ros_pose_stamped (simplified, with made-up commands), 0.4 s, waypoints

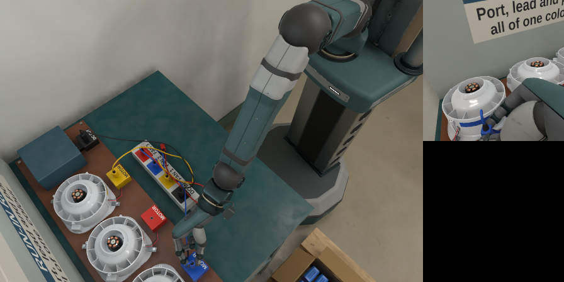R 742 254 79, 33 68 -65, 86 -50 -9, 0, tips 12 34 124, 17 57 125, 5 41 64. Camera 793 427 914, -29 -44 -85, -83 56 -1
pose: {position: {x: 0.7424, y: 0.2541, z: 0.0787}, orientation: {x: -0.796, y: -0.438, z: -0.341, w: 0.243}}
gripper: {position: 0.0000}
thumb: {thumb_x: 0.0125, thumb_y: 0.0342, thumb_z: 0.1244}
index: {index_x: 0.0168, index_y: 0.0571, index_z: 0.1254}
middle: {middle_x: 0.0050, middle_y: 0.0408, middle_z: 0.0636}

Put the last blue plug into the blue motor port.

pose: {position: {x: 0.7429, y: 0.2538, z: 0.0704}, orientation: {x: -0.787, y: -0.444, z: -0.356, w: 0.237}}
thumb: {thumb_x: 0.0162, thumb_y: 0.0510, thumb_z: 0.1187}
index: {index_x: 0.0187, index_y: 0.0412, index_z: 0.1192}
middle: {middle_x: 0.0049, middle_y: 0.0407, middle_z: 0.0636}
